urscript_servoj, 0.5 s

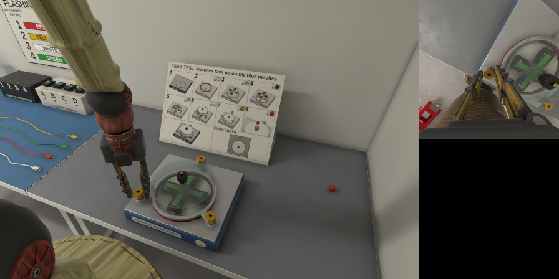R joints -32 -1 43 119 0 19 167, 330 186 873, 0 0 -100, 70 -71 0, 32. Torso joints 234. Base. Camera 66 -241 1393, 65 45 -61, 56 -83 -3
servoj([-0.5543, -0.0194, 0.7432, 2.0832, -0.0001, 0.3322, 2.9211])
rq_move(193)
set_torso([0.234])
set_base([0.000, 0.000, 0.0000])

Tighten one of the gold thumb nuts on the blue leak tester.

servoj([-0.5324, -0.0718, 0.6886, 2.1012, -0.0025, 0.4231, 2.7486])
rq_move(183)
set_base([0.000, 0.000, 0.0001])
